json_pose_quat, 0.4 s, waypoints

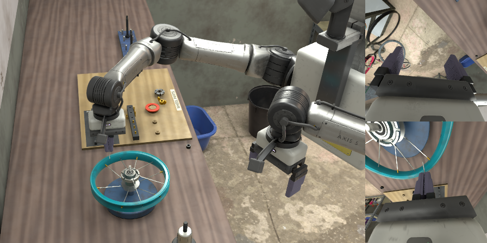R 629 -332 981, 2 4 -100, 88 -48 0, 0. L 500 136 1140, 0 0 -100, 0 -100 0, 94. Base. Camera 1157 561 1830, -54 -60 -60, -77 64 5
{"right": {"position": [0.629, -0.332, 0.981], "rotation": [0.011, -0.861, -0.508, -0.017], "gripper": 0.000}, "left": {"position": [0.500, 0.136, 1.140], "rotation": [0.000, 1.000, 0.000, 0.000], "gripper": 0.094}, "base": [0.000, 0.000, 0.000]}

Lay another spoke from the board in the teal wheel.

{"right": {"position": [0.669, -0.250, 0.982], "rotation": [-0.008, -0.969, -0.245, 0.023]}}
